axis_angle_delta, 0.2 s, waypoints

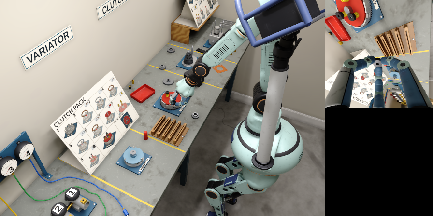R 366 100 173, 42 14 -90, -53 84 -12, 16, tips 0 -18 146, 11 7 146, -14 8 146. Base. Camera -38 999 1111, 33 -63 -71, -88 -47 0

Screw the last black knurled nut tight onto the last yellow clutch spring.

position: 2.0 -5.8 -1.8; rotation: -0.62 0.40 0.67 16.3; gripper: 0.1; thumb: 0.0 1.3 -0.6; index: -1.5 -0.9 -0.9; middle: 1.4 -1.0 -0.8
base: 0.0 0.0 0.0
